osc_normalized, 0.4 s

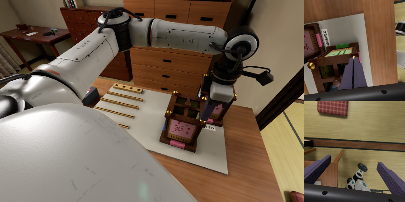R 400 -570 501, 0 0 -100, -91 -41 0, 128. L 464 134 258, 0 0 -100, -89 -46 0, 1. Base. Head 46 45. Camera 126 59 622, 49 52 -70, 73 -69 0

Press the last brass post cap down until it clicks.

[0.000, 0.000, 0.000, 0.000, 0.000, 0.000, -1.00, 0.000, 0.000, 0.001, 0.000, 0.000, 0.000, 0.44, 0.000, 0.000, 0.000, 0.000, 0.000]
